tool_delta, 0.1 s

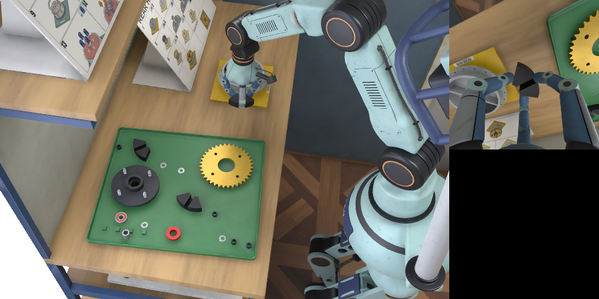R 61 1157 1043, 1 100 -2, -87 0 -50, 40, tips 0 -28 146, 24 13 147, -25 14 146. Base. Camera 1255, 1 81 59, 100 -1 0

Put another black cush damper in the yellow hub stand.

R449470500501499512485t500502499i496497499m505499499 B500500500
